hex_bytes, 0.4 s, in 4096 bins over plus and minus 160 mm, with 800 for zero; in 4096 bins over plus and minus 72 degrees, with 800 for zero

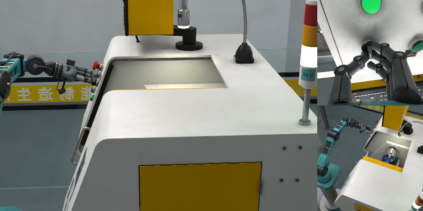R -262 628 1982, 93 31 18, -19 0 98, 2, tips 0 -8 121, 19 8 123, 0 8 124, -19 -1 120. Camera 1871, 0 35 94, 100 1 0

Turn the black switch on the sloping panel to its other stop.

8118368097CA87844CFFF800800800800800800800800800800800800
